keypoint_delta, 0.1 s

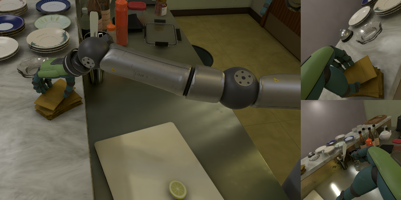R 355 368 941, -72 52 -45, -62 -19 76, 96, tips 15 -12 123, 21 106 124, 4 106 125, -13 107 122, -28 104 102. L -230 534 637, -19 98 7, 90 20 -39, 43, tips 15 -18 124, 21 -75 125, 4 -77 125, -12 -71 122, -28 -73 109. Camera 1640, 4 66 75, 100 -6 0

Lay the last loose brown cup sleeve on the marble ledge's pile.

R500500500 L500503499487496506513502494t501489498i500505499m500505499r500500500l500500500
